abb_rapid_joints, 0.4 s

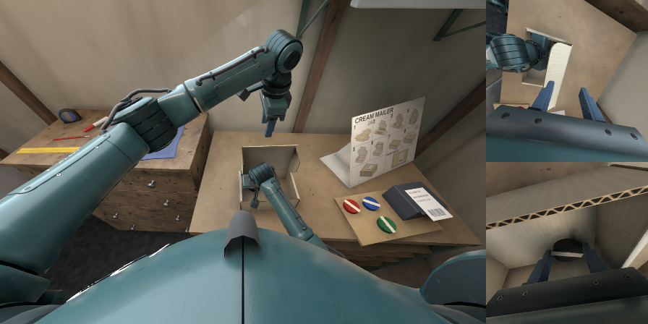R joints 15 -3 -29 89 -5 -82 26, 487 -49 22, 40 3 -91, -7 100 1, 56. L joints 83 -6 -68 64 64 -104 -21, 523 -74 300, 16 3 -99, 98 9 16, 48. Torso joints 480. Base. Head 0 49. Camera 107 0 605, 66 0 -75, 0 -100 0
T_ROB_R: MoveAbsJ [14.9,-2.9,-29.3,89.3,-5.3,-82.1,26.1], vmax, fine, tool0;
T_ROB_R: g_MoveTo 56.4;
T_ROB_L: MoveAbsJ [83.0,-6.2,-68.4,63.6,63.8,-104.1,-20.9], vmax, fine, tool0;
T_ROB_L: g_MoveTo 48.4;
Set_torso [480.2];
Set_base [0.0,0.0,0.0];
Set_head [0.0,48.7];

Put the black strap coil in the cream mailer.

T_ROB_R: MoveAbsJ [14.7,-2.9,-29.4,89.5,-5.4,-82.1,26.1], vmax, fine, tool0;
T_ROB_R: g_MoveTo 71.4;
